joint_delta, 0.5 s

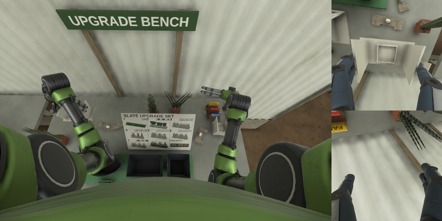R joints 16 -7 116 -2 -64 -92, 566 -271 292, 68 45 -59, -24 88 40, 126, tips 0 -81 142, 12 80 143, -12 80 143. L joints 33 10 108 -33 -94 -133, 433 521 295, -2 -1 -100, -1 100 -1, 126, tips 0 73 145, 12 -71 147, -12 -71 147. Torso joints 813. Base. Camera 96 3 997, 43 1 -90, 2 -100 0

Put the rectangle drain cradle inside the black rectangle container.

R505496504505501495499t500500500i500501500m500500500 L500495510499497498486t500491503i500510503m500508502 B447455500
